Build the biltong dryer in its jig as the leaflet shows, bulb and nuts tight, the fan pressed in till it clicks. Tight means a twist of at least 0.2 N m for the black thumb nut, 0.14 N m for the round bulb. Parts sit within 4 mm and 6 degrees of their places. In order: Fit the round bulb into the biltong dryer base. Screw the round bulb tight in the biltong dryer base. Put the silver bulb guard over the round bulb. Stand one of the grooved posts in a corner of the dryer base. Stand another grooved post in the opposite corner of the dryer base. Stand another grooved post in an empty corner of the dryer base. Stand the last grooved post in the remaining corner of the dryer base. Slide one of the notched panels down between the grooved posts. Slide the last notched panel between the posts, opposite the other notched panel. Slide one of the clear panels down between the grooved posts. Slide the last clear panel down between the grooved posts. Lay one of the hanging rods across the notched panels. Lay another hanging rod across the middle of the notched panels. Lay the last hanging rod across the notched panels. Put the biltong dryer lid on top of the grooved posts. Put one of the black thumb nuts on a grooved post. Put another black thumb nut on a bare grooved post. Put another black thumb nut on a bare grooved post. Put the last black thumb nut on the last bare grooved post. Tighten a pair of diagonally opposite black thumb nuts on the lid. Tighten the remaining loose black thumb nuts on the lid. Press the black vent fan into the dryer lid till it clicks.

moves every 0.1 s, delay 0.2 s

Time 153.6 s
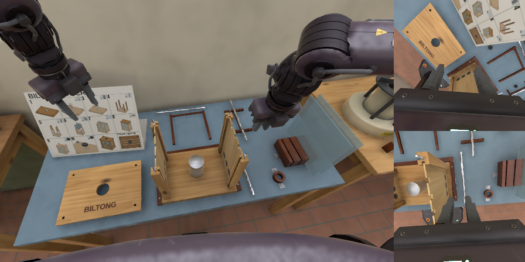C554 R553609335497598518599501516022e613523277 L418594340500600500552500585058e389509272 E496554

R553499510504500500500e522530471
R552499510504500500500
R552500510504500500500
R552499510505500500500
R553499510505500500500
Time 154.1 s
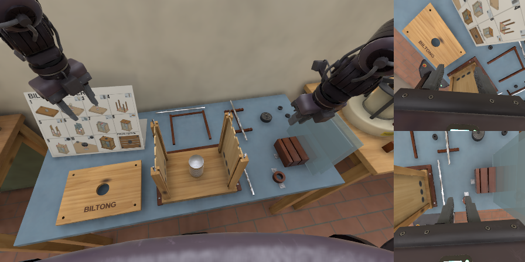C554 R582609341496597525599501516022e625538260 L418594340500600500552500585058e389509272 E496554

R553499510504500500500
R552499510504500500500
R545499509504500500500
R536499506503500500500
R520499503
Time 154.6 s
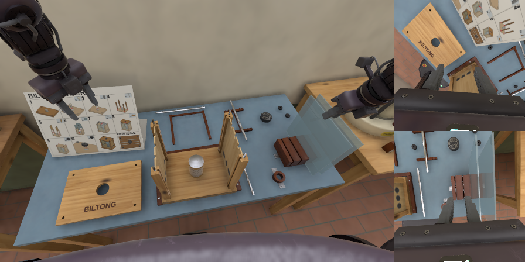C554 R611609346494595532599501516022e627548251 L418594340500600500552500585058e389509272 E496554

R506499500
hold
hold
hold
hold
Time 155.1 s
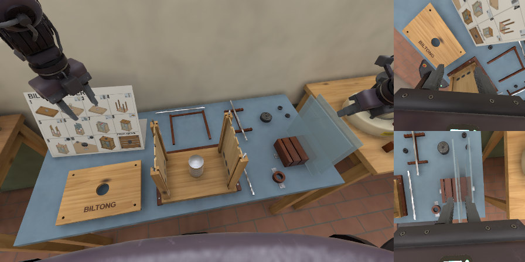C554 R619609348494594534599500516022e627548251 L418594340500600500552500585058e389509272 E496554

R498499499
R497499499
R497499498
hold
hold
R499498499
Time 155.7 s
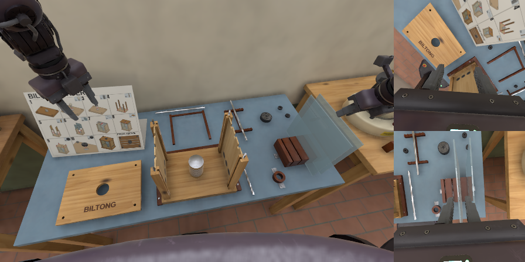C554 R618609347494594534599500516022e627548251 L418594340500600500552500585058e389509272 E496554

R498503501
R497514504500500499500
R497522506
R497522507501500499500
R497519506
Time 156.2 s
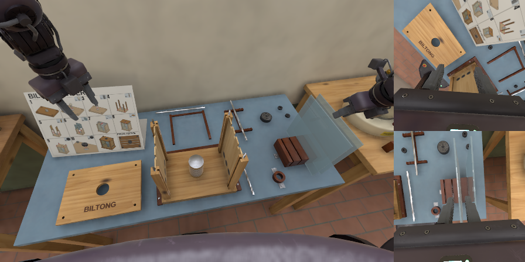C554 R617614349495594533599499516022e627547252 L418594340500600500552500585058e389509272 E496554

R497516505
R498515505e498500511 Le501500502
R498516505
R498513503
R499504502
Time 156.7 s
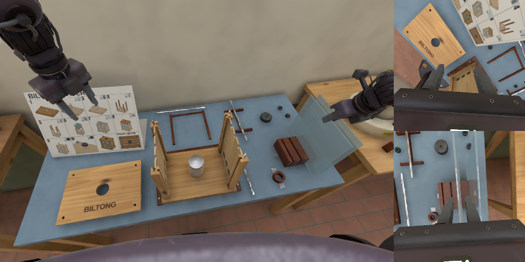C554 R616626353495594534599499516022e626547257 L418594340500600500552500585058e389510272 E496554

hold
hold
R499498498500500500478
hold
hold
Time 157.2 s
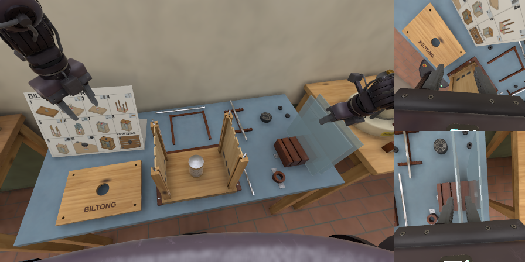C554 R616627354495594534599499516022e626547257 L418594340500600500552500585058e389509272 E496554

hold
hold
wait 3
R499488499
R499476499
R499469500
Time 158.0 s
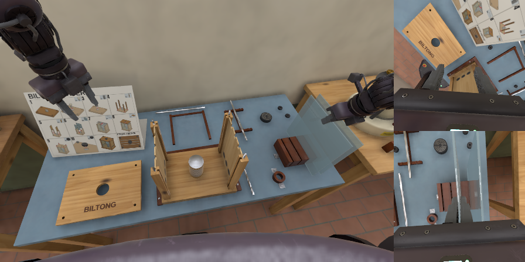C554 R616627354495594534599499516004e626547257 L418594340500600500552500585058e389510272 E496554

R498469499
R492469499500498500500
R485467501500495500500
R475464503501491500500
R467462503501487500500
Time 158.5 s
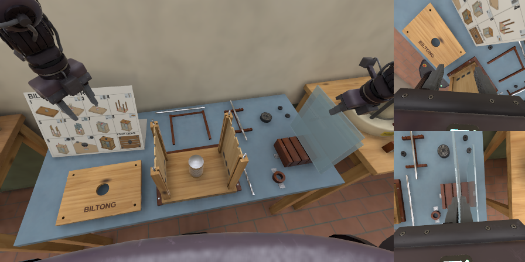C554 R614611354494594533598499518004e626544257 L418594340500600500552500585058e389509272 E496554

R463460503500486500500
R463459503500487500500
R463459504501486500500e490477518
R463460503501486500500e487469517
R463459503500487500500e484463515
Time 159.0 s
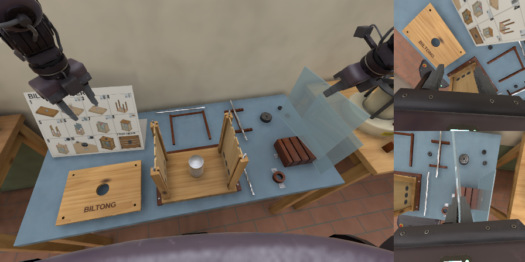C554 R597591356487594531591499541004e623536265 L418594340500600500552500585058e389509272 E496554

R463460503500487500500e481462515
R463459503501486500500e479463513
R464460503501486500500e476463512
R464461504500486500500e472464514
R463462507500486500500e467465516
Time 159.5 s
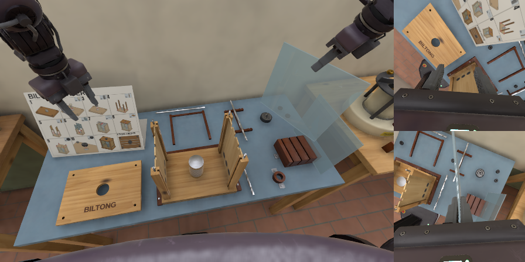C554 R577569359478594527577500564004e613516271 L418594340500600500552500585058e389509271 E496554

R463466515501485500500e460467519
R463473522501485500500e454474526
R464483530501485500500e448483534
R465492534500485500500
R461497523501484500500
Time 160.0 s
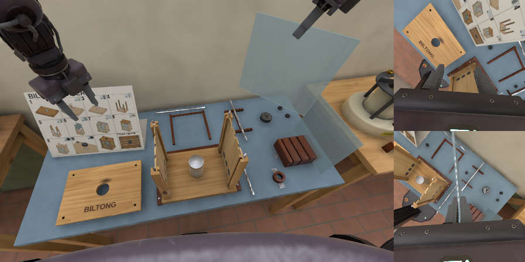C554 R557552368471594519556500583004e591501284 L418594340500600500552500585058e389509272 E496554

R455498506501483499500
R454497488501484500500
R455497475501485500500
R457498469501486500500
R457499468500486501500
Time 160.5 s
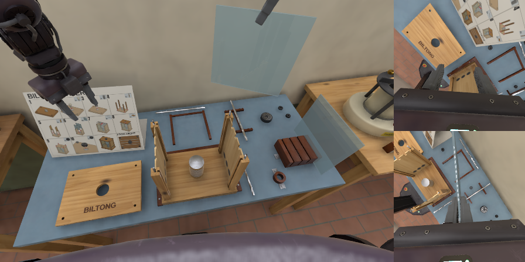C554 R534551373467594510529500596004e576498290 L419594339500600500552500585058e389509270 E496554

R457499470499487501500
R457499471499487500500
R457499470500486500500
R458499469500486500500
R464499471500488500500
